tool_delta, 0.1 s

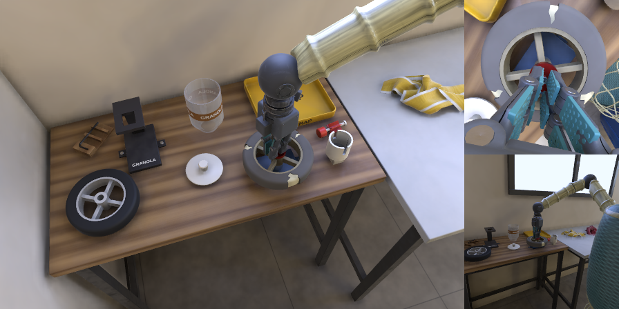R 65 712 505, 0 100 -1, 58 -1 -82, 8. Camera 1612, -5 82 56, 100 6 0

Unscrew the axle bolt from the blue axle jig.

R500501500500500497492
